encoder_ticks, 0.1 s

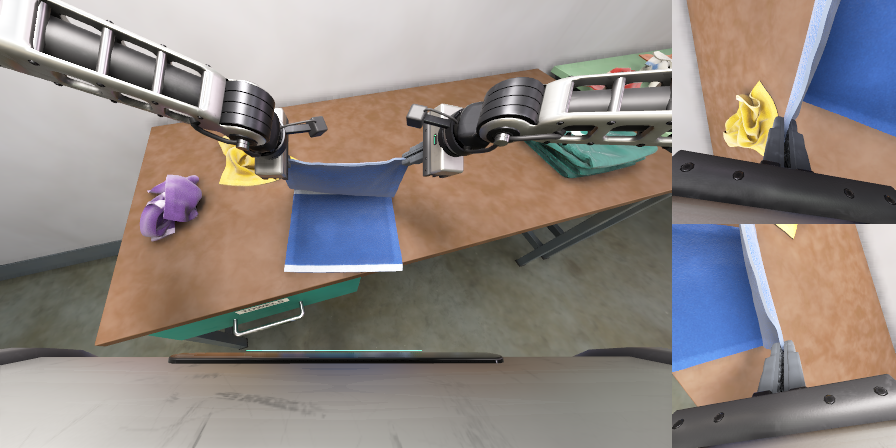R joints 100 55 -115 118 -118 44 162, 486 -158 1003, 50 30 -81, 85 0 53, 3. L joints 111 28 -127 115 -121 57 8, 486 111 996, 53 0 -85, -85 1 -53, 3. Torso joints 480. Base. Head 0 58. Camera 109 0 1339, 53 0 -85, 0 -100 0
3190,2669,738,3387,701,2545,3888,3,3315,2370,599,3354,677,2700,2142,3,480,0,0,2048,2048,2707

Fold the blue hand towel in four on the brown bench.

3105,2712,785,3455,603,2579,3937,1,3292,2374,587,3418,612,2730,2220,0,479,0,0,2048,2046,2706
